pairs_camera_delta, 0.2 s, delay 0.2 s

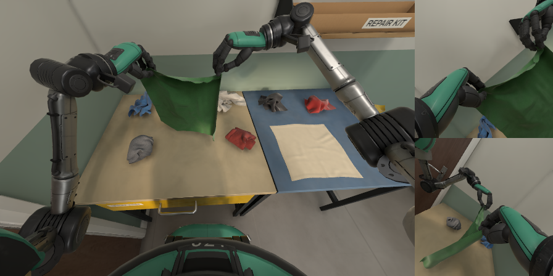R 42 -202 424, -53 55 64, -85 -26 -47, 0, tips 13 54 119, 21 54 125, 3 56 126, -13 48 122, -28 50 110. L -171 -198 424, 21 2 98, -25 97 4, 0, tips 11 -48 121, 17 -58 126, 4 -56 125, -12 -49 122, -28 -51 109. Base. Head 0 46. Camera 1299, 0 -61 -79

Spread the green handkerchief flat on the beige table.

R: position x=+0 y=+0 z=+0 rotation rx=+0.0 ry=-0.2 rz=-0.2 thumb thumb_x=+6 thumb_y=+15 thumb_z=-8 index index_x=-1 index_y=-16 index_z=-7 middle middle_x=+1 middle_y=-9 middle_z=-5 ring ring_x=+0 ring_y=+0 ring_z=+0 little little_x=+0 little_y=+0 little_z=+0 | L: position x=+0 y=+0 z=+0 grip=+1 thumb thumb_x=+7 thumb_y=-21 thumb_z=-10 index index_x=+3 index_y=+20 index_z=-8 middle middle_x=+0 middle_y=+8 middle_z=-4 ring ring_x=+0 ring_y=+0 ring_z=+0 little little_x=+0 little_y=+0 little_z=+0 | base forward=+0 left=+0 turn_left=+0.0
